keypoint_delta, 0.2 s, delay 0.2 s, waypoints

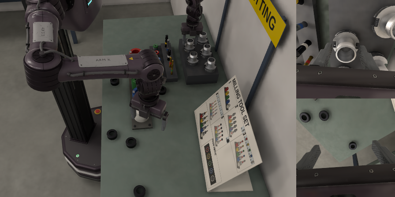R -5 863 597, -1 100 0, 90 1 -44, 110. L 228 1049 1264, 0 100 0, 100 0 6, 57. Base. Camera 1174, -1 78 63, 100 1 0

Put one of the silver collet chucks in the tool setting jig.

R498499500502501501501501499 L499510499500500502500500500 B500500500
